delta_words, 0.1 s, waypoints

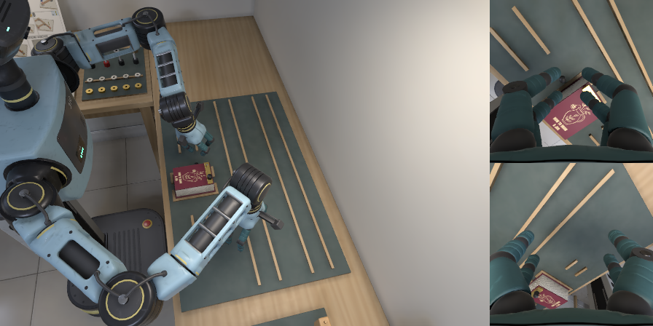R 40 780 343, 0 100 0, -53 0 -85, 93, tips 19 -55 131, 19 55 131, -19 55 131, -19 -55 131. L -107 800 624, 18 96 19, 91 -9 -40, 25, tips 19 21 131, 19 -21 131, -19 -20 131, -19 21 131. Base. Camera 1711, 4 82 58, 100 -5 0

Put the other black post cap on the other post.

R left 1 away 1 tipaway 0 close 1i500500500m500500500r500500500 L left 8 down 1 away 5 tipnear 2 ccw 16 tipleft 3 open 1t500500500i500500500m500500500r500500500 B500501500
